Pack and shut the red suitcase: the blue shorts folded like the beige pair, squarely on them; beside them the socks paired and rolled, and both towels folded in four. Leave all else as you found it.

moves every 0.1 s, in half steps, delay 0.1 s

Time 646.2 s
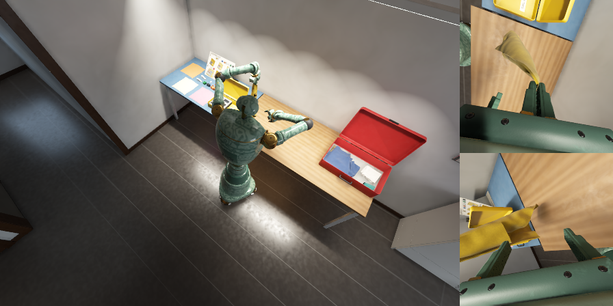C559 R597854574470572562541569440095e650781487 L563793616520594527555466576003e484766599

R491520496488520523496
R493520495490520524500
R492520494490518524500
R492518494489518521500
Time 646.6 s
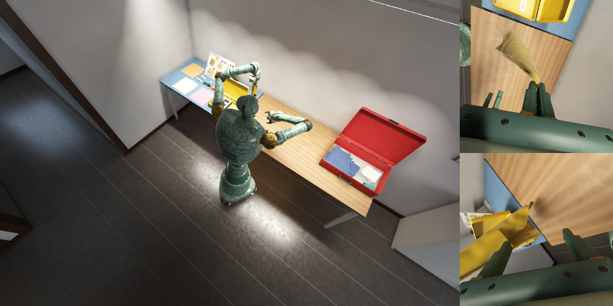C559 R595858573466572560519568429091e651786487 L563793616520594527555466576003e484766599

R491518496489518521500
R493518497490518524500
R493518497490518524496
R488518497489516526500
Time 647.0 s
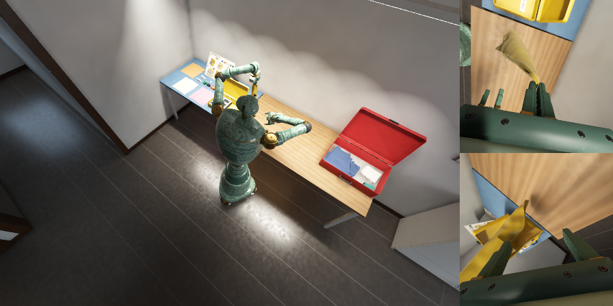C559 R593863572462571559497563422088e651791487 L563793616520594527555466576003e484766599

R485516500489514526500
R482518501489512526500
R480516502489512526497
R481516503489514526500
